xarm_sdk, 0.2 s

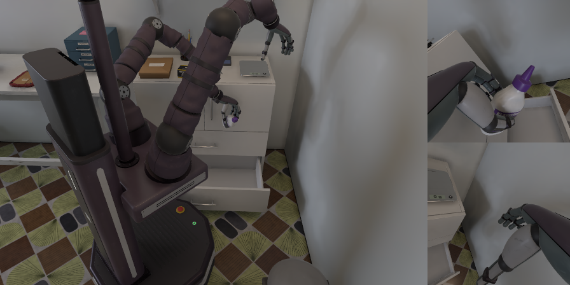R 696 -81 1048, 0 0 -100, 99 -10 0, 114, tips 15 -24 137, 21 109 141, 4 109 141, -13 110 136, -28 111 118. L 621 79 661, 5 -19 -98, -91 39 -12, 36, tips 16 -5 141, 20 -56 141, 4 -55 141, -13 -53 136, -27 -51 121. Camera -332 -806 1517, 53 58 -62, 74 -68 0
right.set_servo_cartesian([695.8, -80.6, 1048.1, 179.8, 0.1, 84.1])
right.set_gripper_position(850)
right.move_thumb(15.1, -24.4, 137.4)
right.move_index(21.1, 109.2, 140.6)
right.move_middle(3.9, 109.5, 140.5)
right.move_ring(-12.6, 110.0, 135.9)
right.move_little(-28.1, 111.1, 118.1)
left.set_servo_cartesian([620.7, 79.2, 660.5, -173.2, -8.9, -114.2])
left.set_gripper_position(265)
left.move_thumb(16.0, -4.9, 140.7)
left.move_index(20.4, -55.9, 140.8)
left.move_middle(3.9, -55.1, 140.7)
left.move_ring(-12.6, -52.8, 136.5)
left.move_little(-27.1, -51.5, 120.8)

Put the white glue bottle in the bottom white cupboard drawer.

right.set_servo_cartesian([695.8, -80.7, 1048.1, 179.9, 0.1, 84.1])
left.set_servo_cartesian([622.7, 87.8, 598.3, -173.5, -1.4, -117.2])
left.set_gripper_position(153)
left.move_thumb(14.0, -22.6, 137.7)
left.move_index(20.2, -42.8, 135.7)
left.move_middle(4.2, -48.1, 137.7)
left.move_ring(-12.7, -49.7, 134.7)
